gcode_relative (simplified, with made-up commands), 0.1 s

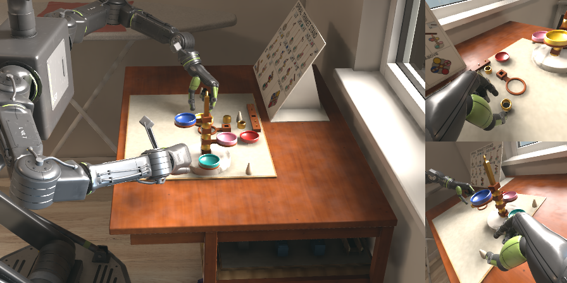R 395 -109 82, -46 66 -59, 82 57 0, 19, tips 15 23 124, 15 71 125, 7 43 74, -10 40 66, -21 39 60. L 462 252 48, -12 -45 -88, -97 26 0, 23, tips 15 -21 124, 15 -73 125, 6 -43 74, -10 -40 66, -21 -39 60. Base. Camera 608 -1557 982, -5 86 -50, 100 7 2

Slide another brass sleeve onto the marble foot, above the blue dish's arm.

T1 G91 G1 X0.0 Y0.0 Z0.0 A0.0 B0.0 C0.0 S18.7
T2 G91 G1 X0.0 Y-1.1 Z1.0 A0.0 B0.0 C0.0 S22.4
